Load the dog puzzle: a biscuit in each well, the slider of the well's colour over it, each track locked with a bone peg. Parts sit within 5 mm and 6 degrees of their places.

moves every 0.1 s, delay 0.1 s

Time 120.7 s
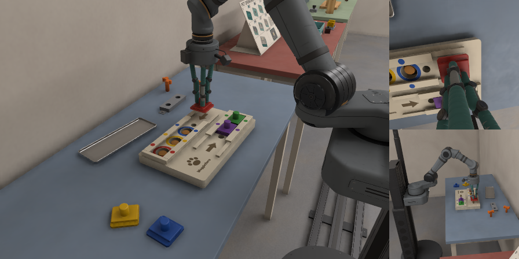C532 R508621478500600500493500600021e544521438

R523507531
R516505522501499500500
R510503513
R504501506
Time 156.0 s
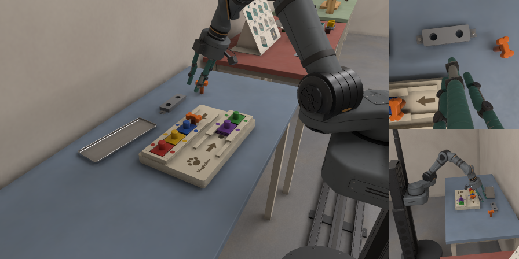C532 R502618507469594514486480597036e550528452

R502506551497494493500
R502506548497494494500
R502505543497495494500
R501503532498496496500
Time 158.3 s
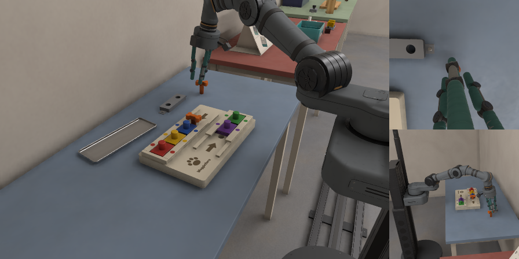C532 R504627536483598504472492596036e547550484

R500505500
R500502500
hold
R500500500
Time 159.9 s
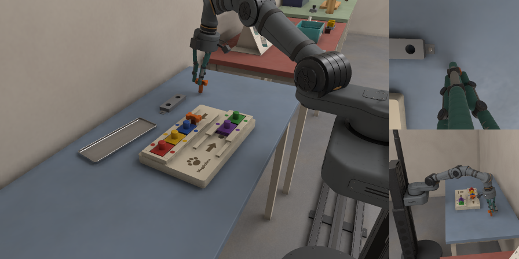C532 R504624535483598504472491596018e548546482

R505468465500503499500
R506470456500504499504
R508474454500505499500
R509478453499505499500
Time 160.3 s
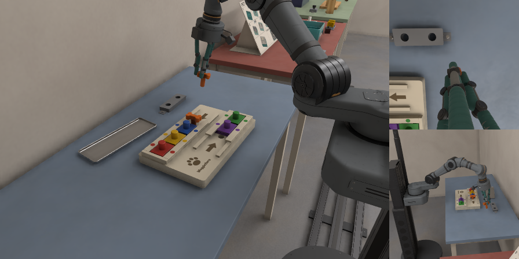C532 R507612518482598506478490597018e549531463

R508480452499504498500
R508483451499504498500
R508486449499505499500
R508489449499505499500
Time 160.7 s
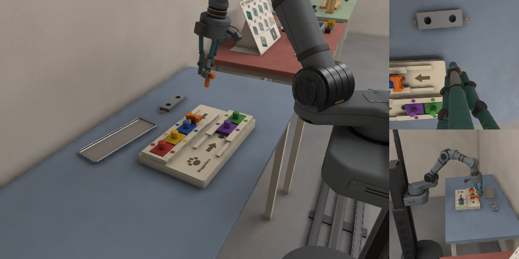C532 R510604497483598507485490598018e553519443

R508491449499505499500
R508495448499505499500
R509500448499505499500
R509505449499504499500
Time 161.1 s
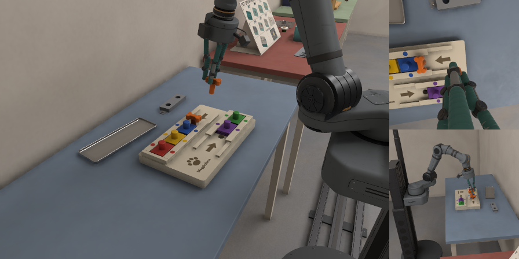C532 R513602478483598508491491599018e557513428

R508510450499504499500
R507517452499505499500
R507521455500505499500
R506524462500504499500
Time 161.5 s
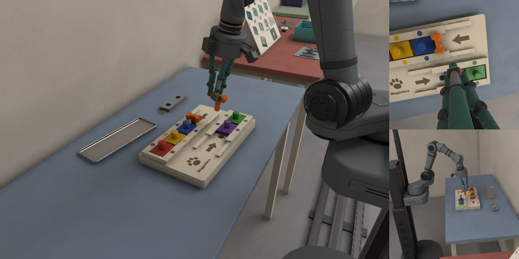C532 R517607456484598509498491600018e562509411

R505523471
R503519481499501500500
R501512490499501500500
R501505496
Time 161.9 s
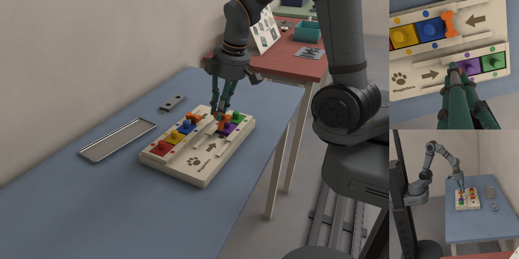C532 R519617445485598509502491600018e562509404

hold
R500500500
R500500500
hold
R500500500499500498500
R499500500499500497500
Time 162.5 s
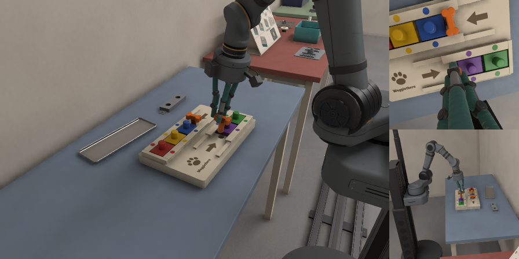C532 R519617445485599508502492600018e562509405

R499501500498500497500
R499501500498500497500
R499502500498500497500
R499504500498499497500
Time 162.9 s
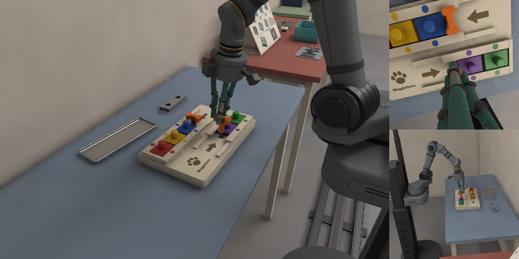C532 R518617445490599506502494600018e559510407

R499507500498499498500
R500509500499500498500
R500509500
R499509499
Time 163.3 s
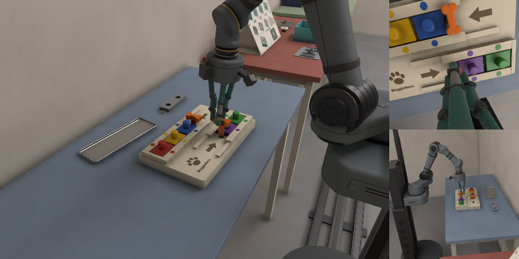C532 R518621445494600504501496600018e556512410

R500511499
R500512500
R500509501e497506502
R500506501
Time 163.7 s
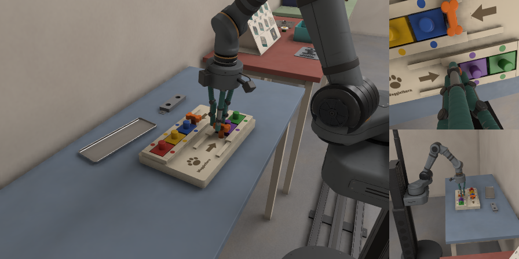C532 R518625444494600504501496600018e555513411

hold
hold
R500501500500500500512
hold
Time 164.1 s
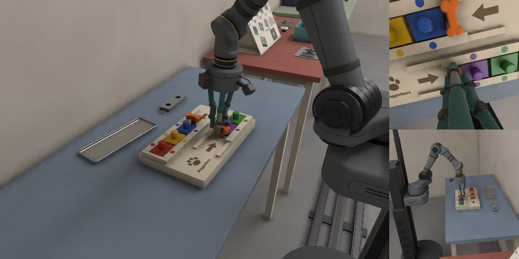C532 R518626445494600504501496600018e555514411

hold
R500500500
hold
hold
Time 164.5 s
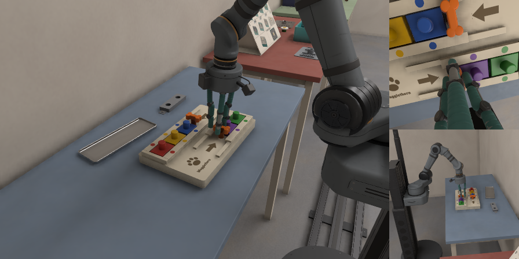C532 R518626445494600504501496600031e555514411

R500498500
R500490500
R500480500500500500525
R501468500
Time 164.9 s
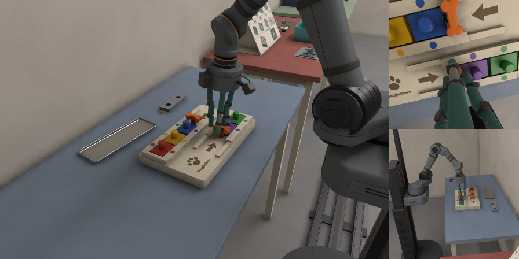C532 R518623445494600504501496600031e556513409

R504461498
R511459495
R517462493
R521471491
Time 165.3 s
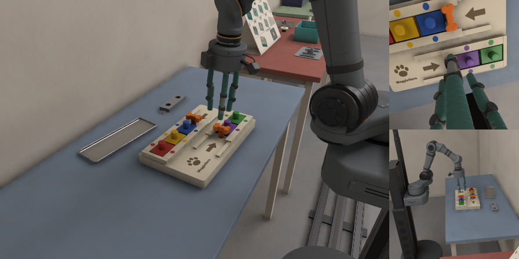C532 R521607443493600504501496600056e565507402

R521480491
R516489493
R510495496
R505498498
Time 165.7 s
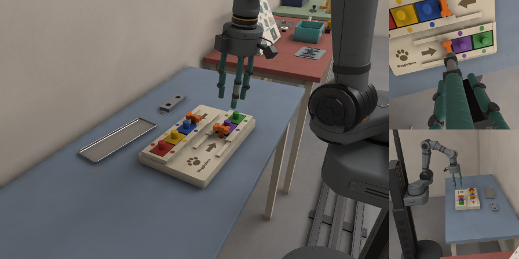C532 R528599440493600504501496600056e571506397

hold
hold
hold
hold
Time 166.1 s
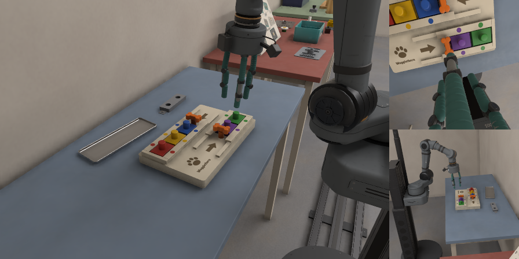C532 R530599440494600504501496600056e571506396

hold
hold
hold
hold
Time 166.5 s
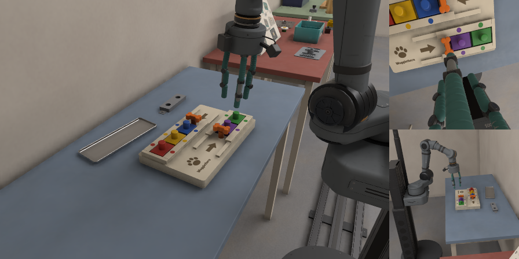C532 R530599440494600504501496600056e571506396

hold
hold
